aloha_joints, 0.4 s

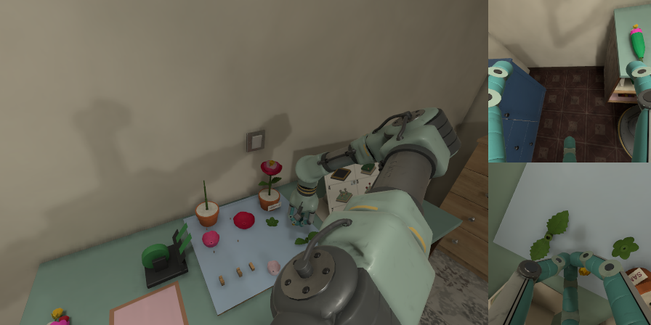R joints 50 111 -91 100 109 -56 31, 166 -667 88, 2 -7 -100, 89 -46 4, 0, tips 0 -7 147, 7 4 147, -6 5 148. L joints -5 66 65 133 -125 124 -106, 334 434 403, 73 -24 -64, -15 -97 19, 142, tips 0 82 147, 71 -41 147, -71 -41 147. Torso joints 468. Base. Head -61 31. Camera 66 -79 668, 42 -75 -51, -87 -49 0
[-0.092, 1.156, 1.132, 2.322, -2.181, 2.162, -1.846, 1.00, 0.000, 0.082, 0.147, 0.071, -0.041, 0.147, -0.071, -0.041, 0.147, 0.869, 1.939, -1.588, 1.745, 1.911, -0.976, 0.533, 0.00, 0.000, -0.007, 0.147, 0.007, 0.004, 0.147, -0.006, 0.005, 0.148, 0.468, 0.000, 0.000, 0.000, -1.058, 0.534]

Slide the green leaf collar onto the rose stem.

[-0.093, 1.155, 1.131, 2.323, -2.182, 2.162, -1.847, 1.00, 0.000, 0.082, 0.147, 0.071, -0.041, 0.147, -0.071, -0.041, 0.147, 0.879, 1.916, -1.686, 1.650, 2.043, -0.921, 0.459, 0.00, 0.000, -0.002, 0.146, 0.002, 0.002, 0.144, 0.000, 0.001, 0.144, 0.468, 0.000, 0.000, 0.000, -1.057, 0.535]
